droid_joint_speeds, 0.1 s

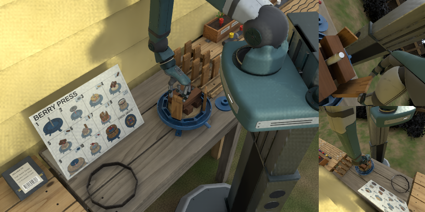R joints 52 69 104 45 155, 243 -229 194, 15 21 -97, -85 53 -2, 27, tips 15 17 124, 16 73 126, 6 45 65. Torso joints 986. Base. Camera 401 710 1153, -6 -68 -73, -100 9 -1

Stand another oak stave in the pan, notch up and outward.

[0.00, 0.06, -0.03, -0.03, 0.00, 0.88, 0.000, 0.000, 0.000, 0.000, 0.000, 0.000, 0.000, 0.000, 0.000, 0.000, 0.000, 0.000, 0.00]
